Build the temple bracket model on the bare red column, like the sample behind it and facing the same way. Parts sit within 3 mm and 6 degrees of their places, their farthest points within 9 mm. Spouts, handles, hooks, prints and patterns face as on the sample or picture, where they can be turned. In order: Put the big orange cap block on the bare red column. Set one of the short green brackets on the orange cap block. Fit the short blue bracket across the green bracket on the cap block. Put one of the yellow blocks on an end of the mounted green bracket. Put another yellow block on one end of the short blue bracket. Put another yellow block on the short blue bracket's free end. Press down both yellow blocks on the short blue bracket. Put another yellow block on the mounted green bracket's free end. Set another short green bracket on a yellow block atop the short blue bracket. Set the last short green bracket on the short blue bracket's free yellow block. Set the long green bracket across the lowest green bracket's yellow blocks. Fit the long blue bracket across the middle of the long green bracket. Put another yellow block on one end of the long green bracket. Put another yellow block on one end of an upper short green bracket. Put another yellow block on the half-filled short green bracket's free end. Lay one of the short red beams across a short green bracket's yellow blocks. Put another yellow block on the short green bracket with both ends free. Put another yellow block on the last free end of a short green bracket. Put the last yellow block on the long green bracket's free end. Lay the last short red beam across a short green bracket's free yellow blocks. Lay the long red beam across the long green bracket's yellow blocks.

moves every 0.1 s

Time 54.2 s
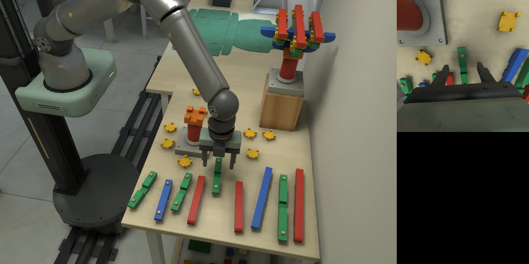C545 R514687397500600500599500487068e462574448

R500508500500500500463
R500516500
R500516500
R500510500
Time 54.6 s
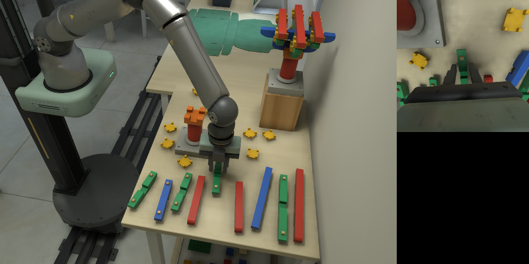C545 R514692397500600500599500487031e463577447

hold
hold
R500500500
hold
R500500500500500500469
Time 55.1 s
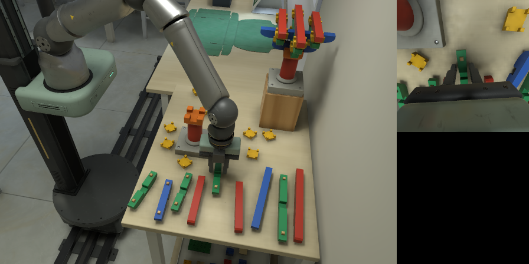C545 R514693397500600500599500487031e464578447

hold
hold
hold
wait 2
R500487500
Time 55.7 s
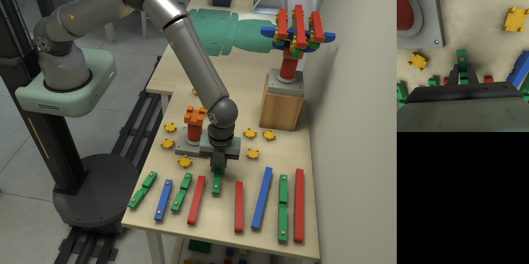C545 R514693397500600500599500487019e464578447

R499473502
R498462507500501500500
R497456513
R495454519500501501500
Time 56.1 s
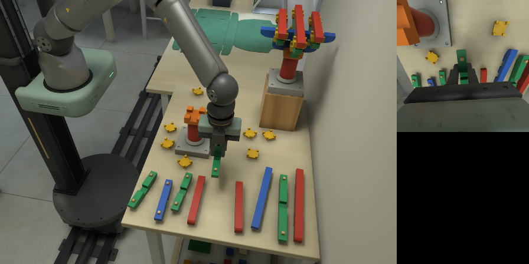C545 R513675401500600500599499486019e458568452

R493455522500502501500
R492457525500502500500
R490458526500502500500
R487461529
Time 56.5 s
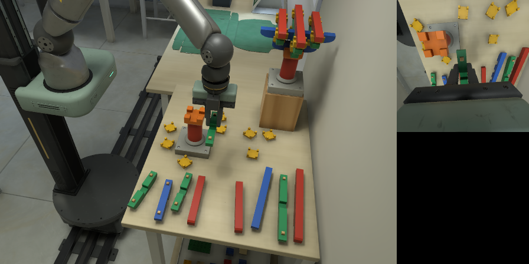C545 R509656413500600500599499483019e449554461

R484465531501502501500
R481473534
R479484535
R482498531
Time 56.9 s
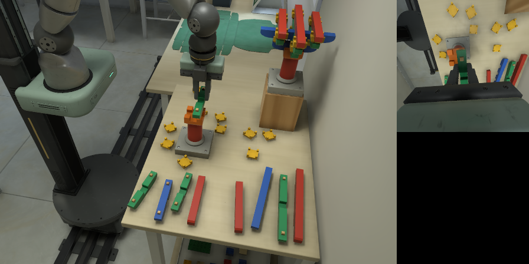C545 R500646428500600500598500481019e436544470

R487510524
R493513513
R497511505
R500506501
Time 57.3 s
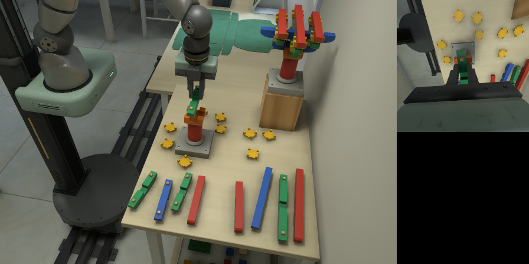C545 R497651433500600500598500481019e433542473

hold
hold
R500509500
R501517500499500499500
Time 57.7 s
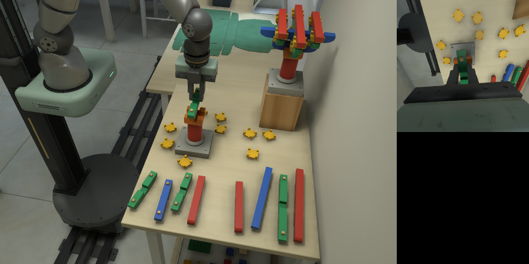C545 R498654433500600500598500481019e434543472

R501516500
R500511500500500500500
R500509500
R500507500
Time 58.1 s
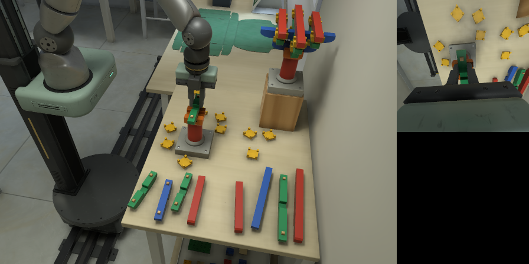C545 R498658433500600500598500481019e437544472

R500507500
R500507499
hold
R500501500
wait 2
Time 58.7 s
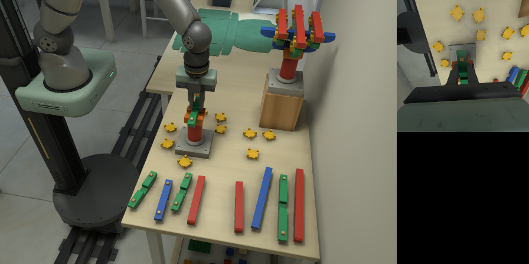C545 R498661433500600500598500481019e439545472

R500501500500500500512
hold
hold
hold
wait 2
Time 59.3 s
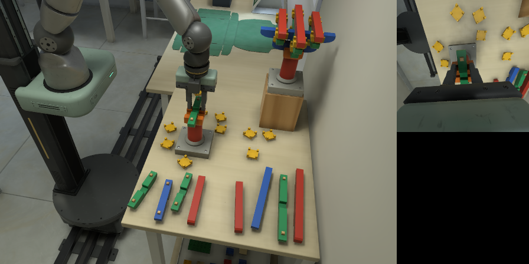C545 R498661433500600500598500481031e439545472

R500487500
R499475498
R494473489
R490478477
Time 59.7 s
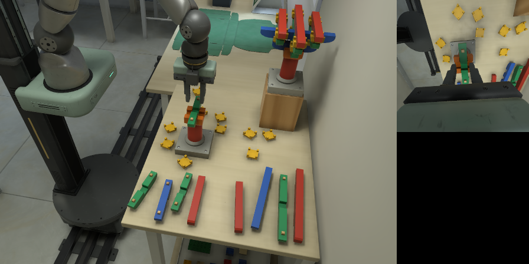C545 R496651429500600500598500481031e434543472

R485489464501500500500
R482501456501500499500
R483513454501500499500
R484520456
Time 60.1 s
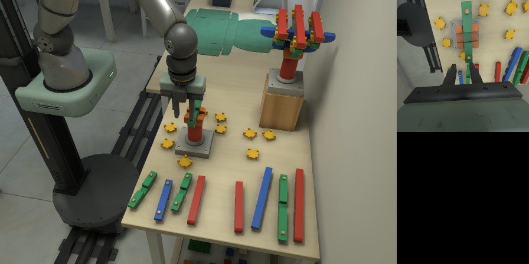C545 R489652412501600501598499481031e434543463

R485526458501499500500
R485530459
R486532460499500500500
R486533461498500501500
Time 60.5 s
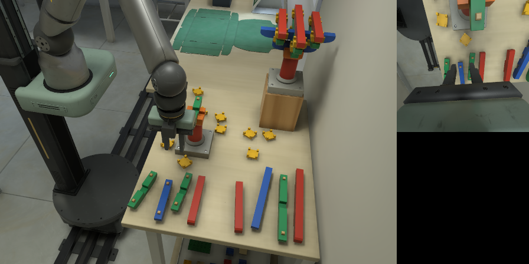C545 R482667392501600502598500482031e440551451

R486534462
R487534465499500500500
R490532474499500500500
R493529483
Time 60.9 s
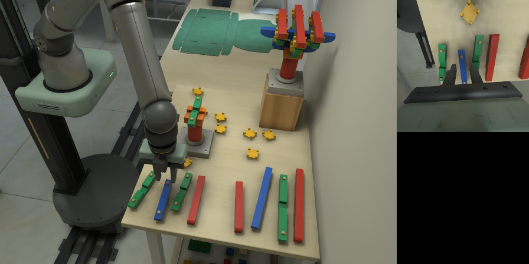C545 R477680379500600501598500482031e446561438

R496521491
R498514497
R500506500
hold
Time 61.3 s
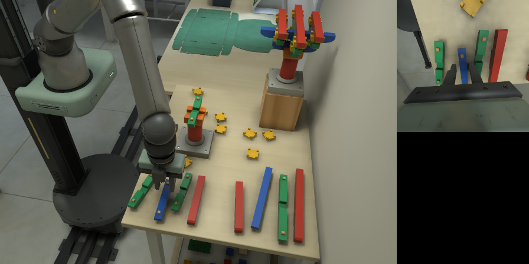C545 R476687377500600500598500482031e447565434

R500500500
hold
R500502500
R501508500
R501515500
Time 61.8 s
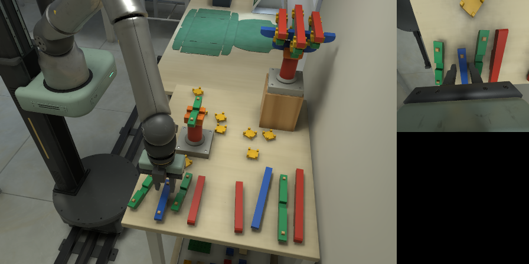C545 R476688377500600500598500482031e448566434

R500515500
R500510500
hold
R500501500
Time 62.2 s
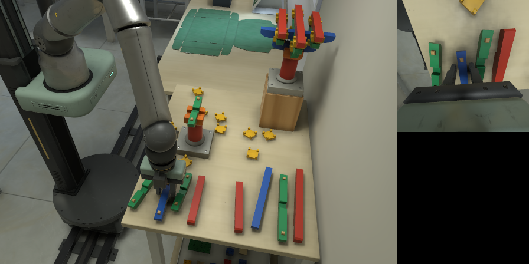C545 R476693377500600500598500482031e449568432

hold
hold
R500500500500500500469
hold
hold
